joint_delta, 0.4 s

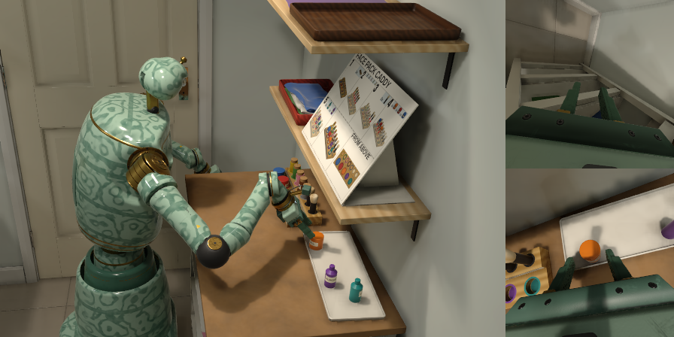R joints 67 54 -47 118 72 -102 -93, 614 -287 856, 64 -5 -76, -10 -99 -2, 58. L joints -11 54 -14 127 28 -64 -24, 410 333 622, 57 0 -83, 83 0 57, 35. Torso joints 174. Base. Camera 154 -1751 1896, 16 86 -48, 99 -16 4

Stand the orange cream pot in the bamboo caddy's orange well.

R489485495465467534470500 B500500500
